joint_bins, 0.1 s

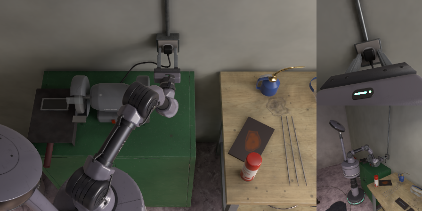R joints 47 63 97 -6 -92 -141, 604 -404 253, 97 -24 7, -24 -97 0, 56. Torso joints 289. Camera -443 -192 1763, 47 -7 -88, -22 -98 -4

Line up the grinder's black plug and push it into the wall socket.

130 126 135 129 122 128 130 128
